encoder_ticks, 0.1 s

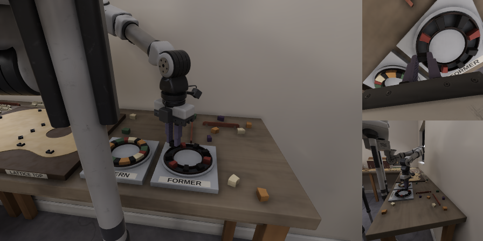R joints 7 109 100 139 84 70 -98, 325 -306 919, 0 0 -100, -72 -70 0, 20. Torso joints 672. Base. Camera -157 -253 1220, 89 -14 -44, -14 -99 2
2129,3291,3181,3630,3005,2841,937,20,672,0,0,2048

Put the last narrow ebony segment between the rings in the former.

2134,3285,3192,3630,3015,2836,930,0,672,0,0,2048
